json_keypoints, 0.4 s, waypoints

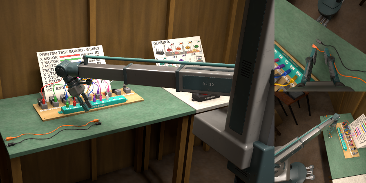R 705 446 901, -32 -40 -86, -63 77 -11, 23. Base. Camera -798 1046 1691, 79 -47 -40, -49 -87 4
{"arm": {"points": [744.1, 493.8, 1003.8, 718.8, 429.8, 903.2, 691.5, 462.8, 898.3]}, "base": [0.0, 0.0, 0.000]}

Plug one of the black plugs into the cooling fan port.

{"arm": {"points": [704.3, 503.5, 974.2, 707.3, 419.6, 885.8, 666.5, 433.3, 882.0]}, "base": [-0.1, 0.0, 0.000]}
